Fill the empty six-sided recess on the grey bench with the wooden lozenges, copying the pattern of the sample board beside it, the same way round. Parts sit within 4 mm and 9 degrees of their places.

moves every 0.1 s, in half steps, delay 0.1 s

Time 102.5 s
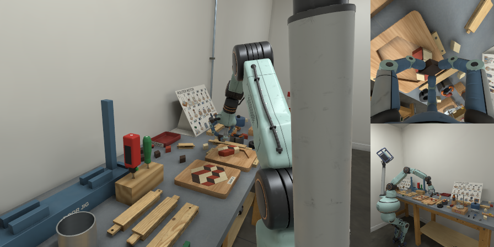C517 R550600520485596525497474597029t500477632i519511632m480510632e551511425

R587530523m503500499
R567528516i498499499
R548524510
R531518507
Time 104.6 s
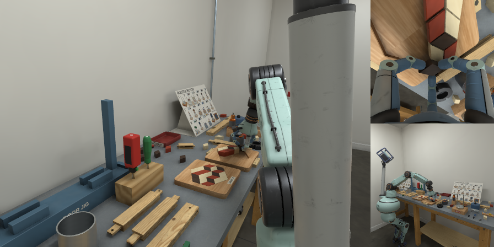C517 R571614525484597519503481598029t500477632i520510633m480510632e562524434

R499510501500498500500
hold
hold
R500500500
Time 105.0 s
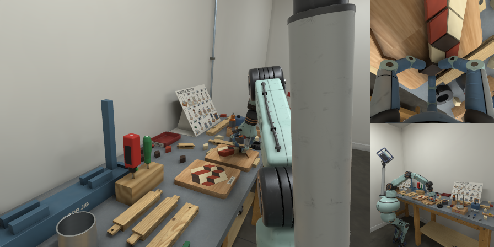C517 R571616526484597519502481598029t500477632i520510633m480510632e562525435

hold
Rm502500499
Ri499500500m501500500
R500502500t500499500i501500500m499500500
Rt500497500i502501500m498501500
Rt500495500i504503500m496502500
R500492500t500494500i507505500m494504500
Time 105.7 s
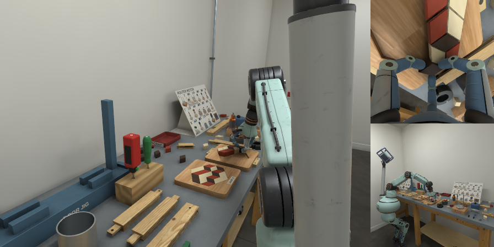C517 R571616526484597519502481598032t500475632i521511632m479511632e562525435

R500480500i507505500
R492474497i504503500
R479476495499498499500i501501500
R458478493i499500500
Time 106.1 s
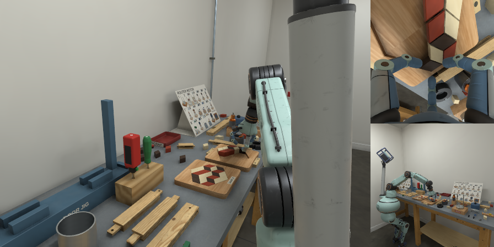C517 R570612525484597519502481598045t500470632i527515632m474514632e561523433

R437484488499498499500
R416488483497498497500
R402492480497496497500
R392496478497496497500
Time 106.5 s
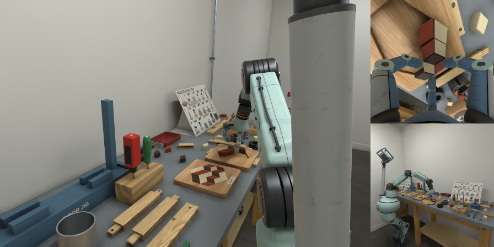C517 R555608522486597517500482598045t500469632i526515632m474515632e551517430

R392498478497496497500
R390500480497496497500
R392500478497496497500
R392500478499496496500
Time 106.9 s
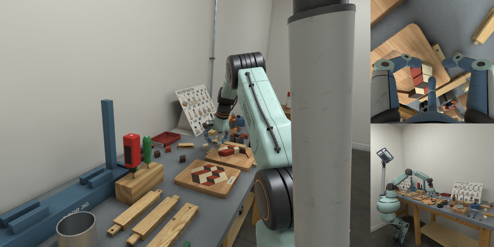C517 R531608517488598515496484599045t500469632i526515632m474515632e539515427

R392500478499498496500
R392498478497498497500
R392500478497496497500
R392500478497496497500
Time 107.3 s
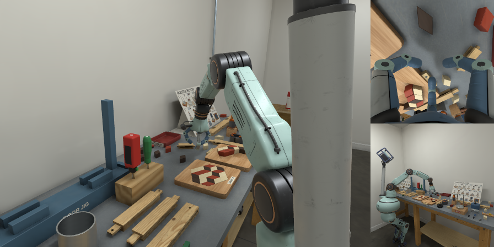C517 R508608512491599514494486599045t500469632i526515632m474515632e528516424

R390500477497496497500
R390500480499496499500
R390502480497496497500
R392500478
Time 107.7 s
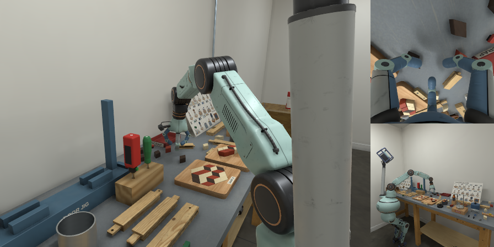C517 R484608507493599512491488599045t500469632i526515632m474515632e517521423

R392500478497496497500
R402502480
R413510483499498499500
R430514486499498499500
